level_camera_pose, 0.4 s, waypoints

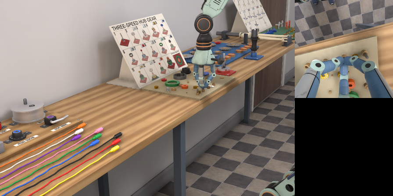R 208 512 1601, 0 100 0, -98 0 -18, 1, tips 0 -8 146, 7 4 146, -8 5 146. Base. Camera 551, -1 33 94, 100 4 0
R552628650500600500402500482001t500500500i500500500m500500500 B500500500

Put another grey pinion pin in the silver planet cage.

R552627650500600500402500482000t500510494i487493491m512492491
